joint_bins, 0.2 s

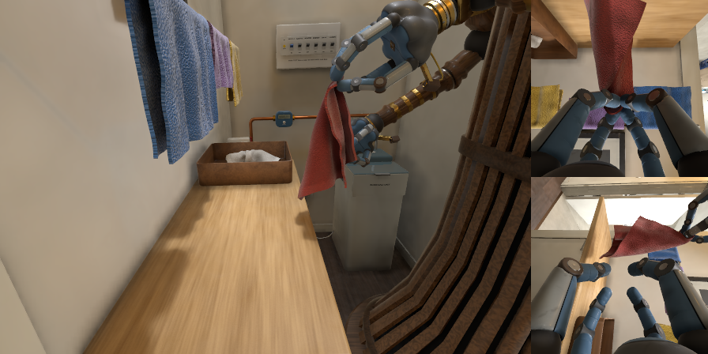R joints -18 -39 17 94 117 -61 -81, 328 -123 986, 57 82 -9, 62 -36 70, 46, tips 0 -33 179, 33 0 179, 0 33 179, -33 0 179. L joints -60 -35 -3 142 128 76 -165, 397 75 1184, 85 0 -53, -37 71 -60, 6, tips 0 14 175, 12 2 174, -3 -12 174, -14 -1 175. Torso joints 667. Base. Camera 534 632 1202, 3 -93 -36, -100 -2 -3

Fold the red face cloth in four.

128 128 128 128 128 128 128 60 128 128 128 128 128 128 128 128 128 128 128 128 128 128 128 128 128 128 128 0 128 128 128 128 128 128 128 128 128 128 128 128 128 128 128 128
